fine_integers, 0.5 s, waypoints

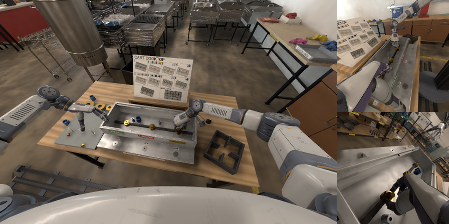R 500 -75 860, 0 0 -100, -20 98 0, 15, tips 15 26 124, 17 68 126, 7 43 73, -9 39 62, -22 40 56. L 441 390 1012, -44 -23 -87, -47 88 0, 96, tips 15 12 123, 21 -106 124, 4 -106 125, -13 -107 122, -28 -104 102. Base. Head 0 52. Camera 125 -1 1525, 62 0 -79, 0 -100 0
50031,-7535,86041,-3184,31249,-29,1452,1483,2601,12381,1697,6759,12567,665,4346,7304,-940,3949,6240,-2187,4002,5631,44145,39014,101216,6413,-25545,1689,9600,1510,1198,12309,2107,-10568,12423,399,-10622,12529,-1252,-10687,12155,-2814,-10439,10220,0,0,0,-14,9071

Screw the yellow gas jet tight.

50098,-7452,86009,-17811,25825,-81,1510,1484,2504,12391,1460,6760,12568,666,4371,7418,-1040,4055,6622,-2087,3907,5997,44182,39070,101176,6412,-25538,1696,9600,1510,1198,12309,2107,-10568,12423,399,-10622,12529,-1252,-10687,12155,-2814,-10439,10220,1,16,1,-20,9070
